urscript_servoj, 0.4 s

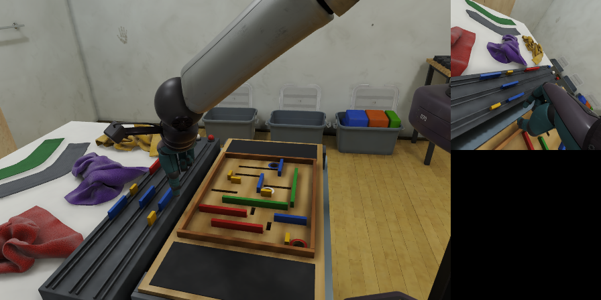R joints -26 65 -42 82 4 35 81, 629 -98 129, 0 3 -100, 23 -97 -3, 12, tips 15 28 124, 15 66 126, 7 44 73, -10 40 65, -21 40 59. Torso joints 771. Base. Camera 561 451 481, -7 -89 -45, -99 11 -6
servoj([-0.4621, 1.1406, -0.7372, 1.4243, 0.0761, 0.6163, 1.4063])
rq_move(223)
set_thumb([0.015, 0.028, 0.124])
set_index([0.015, 0.066, 0.126])
set_middle([0.007, 0.044, 0.073])
set_ring([-0.010, 0.040, 0.065])
set_little([-0.021, 0.040, 0.059])
set_torso([0.771])
set_base([0.000, 0.000, 0.0000])

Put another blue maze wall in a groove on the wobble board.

servoj([-0.1866, 1.1510, -0.4971, 1.2312, -0.0521, 0.3633, 0.9213])
set_middle([0.006, 0.044, 0.074])
set_little([-0.021, 0.039, 0.060])
